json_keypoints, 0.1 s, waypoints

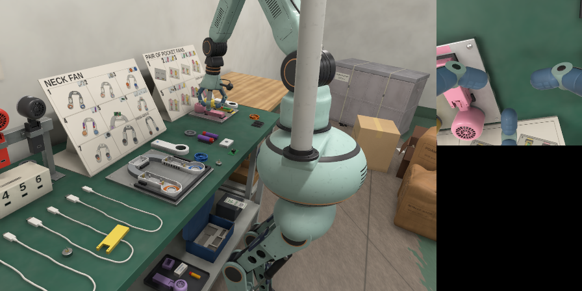R 385 -160 878, 1 -1 -100, 61 79 0, 47, tips 0 -32 133, 27 16 133, -27 15 133. Base. Camera -227 934 1315, 41 -80 -44, -87 -49 8
{"arm": {"points": [384.4, -158.8, 997.5, 365.0, -186.5, 877.7, 406.0, -133.8, 877.4], "thumb": [0.0, -31.9, 133.1], "index": [27.2, 15.5, 132.8], "middle": [-26.8, 15.4, 132.6]}, "base": [0.0, 0.0, 0.000]}

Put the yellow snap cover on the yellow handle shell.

{"arm": {"points": [356.2, -47.3, 995.7, 347.6, -79.5, 875.7, 366.1, -15.2, 875.8], "thumb": [0.0, -32.3, 133.1], "index": [27.5, 16.3, 132.7], "middle": [-27.4, 15.9, 133.2]}, "base": [-0.1, 0.3, 0.000]}
